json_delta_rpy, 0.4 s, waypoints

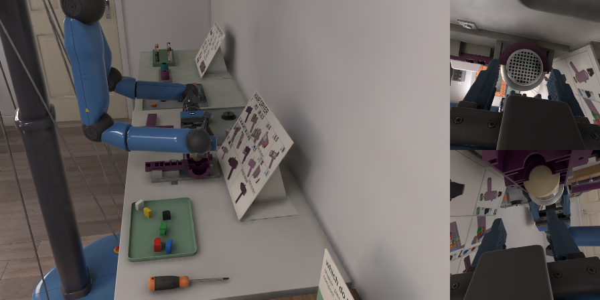R 412 -204 119, 34 79 -52, -92 39 -1, 57. L 419 -64 66, -17 -81 -56, 98 -21 0, 67. Base. Camera 25 -1393 802, 32 81 -49, 93 -36 1

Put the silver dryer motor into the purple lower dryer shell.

{"right": {"position": {"x": 32.1, "y": 53.8, "z": 14.8}, "rotation": {"roll": -23.6, "pitch": -6.3, "yaw": 21.3}}, "left": {"position": {"x": 3.9, "y": 49.7, "z": 37.4}, "rotation": {"roll": 5.0, "pitch": -3.9, "yaw": 6.6}}, "base": {"forward": -0.1, "left": 0.1, "turn_left": 0.0}}
